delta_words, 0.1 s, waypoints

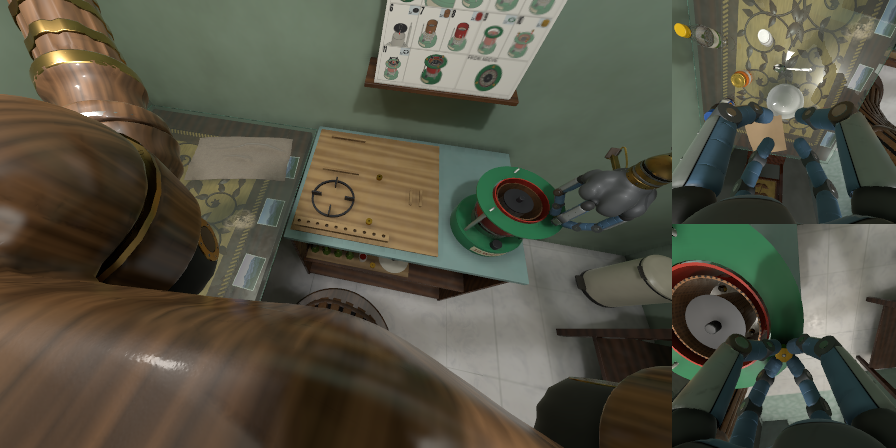R 641 567 284, 1 100 0, 44 0 -90, 18, tips 0 -19 178, 19 0 178, 1 18 178, -18 1 178. L -694 345 169, -1 100 0, 69 0 72, 50, tips 0 35 179, 35 0 178, 0 -34 179, -35 0 179. Base. Camera 1557, 0 91 42, 100 0 0

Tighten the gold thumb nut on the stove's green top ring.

R up 4 ccw 6 close 14t500503498i493500497m500494497r506500497 L left 1 down 1 tipaway 0 open 1t500500500i500500500m500500500r501500500 B500500500
